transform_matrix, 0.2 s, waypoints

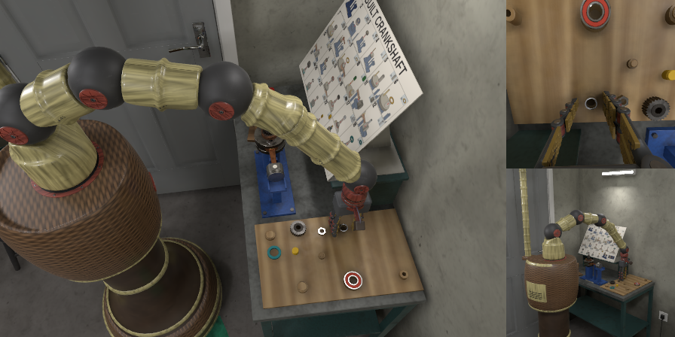R 689 -316 30, -1 0 -100, -96 28 1, 51. Base. Camera 302 -709 1096, 17 55 -82, 92 -39 -7
matrix: -0.284 -0.959 -0.010 0.689 -0.959 0.284 0.002 -0.316 0.001 0.010 -1.000 0.030; gripper: 0.051
base: 0.000 0.000 0.000

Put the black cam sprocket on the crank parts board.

matrix: -0.284 -0.959 -0.009 0.689 -0.959 0.284 0.002 -0.316 0.001 0.009 -1.000 0.037
